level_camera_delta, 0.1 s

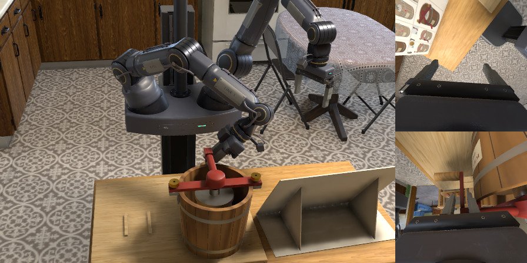R 51 840 1184, -70 71 -10, 14 0 -99, 28. L 394 699 1362, 0 100 1, -62 0 79, 110. Base. Camera 1045, 1 53 85, 100 -2 0

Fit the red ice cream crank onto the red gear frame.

R503497500500500500501 L500500500 B500500500
